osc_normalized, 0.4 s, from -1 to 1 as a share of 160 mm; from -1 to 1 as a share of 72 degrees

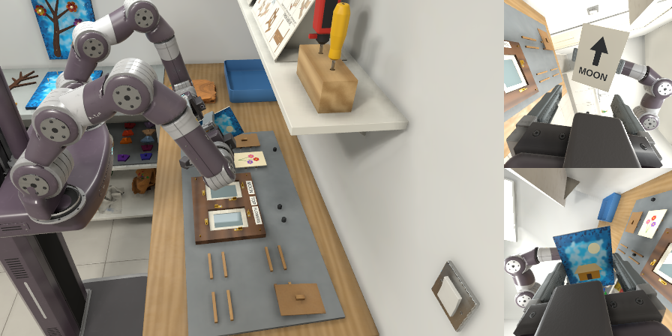R 468 -14 1121, 8 99 -11, 44 -14 -89, 89. L 410 52 1095, 14 -99 -8, -39 -13 91, 94. Base. Camera 398 -914 1709, 15 77 -62, 99 -16 3

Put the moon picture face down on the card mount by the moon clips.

[-0.067, 0.008, 0.103, 0.058, 0.016, 0.042, -0.77, -0.044, -0.007, 0.117, -0.068, -0.015, -0.019, -1.00, 0.000, 0.000, 0.000]
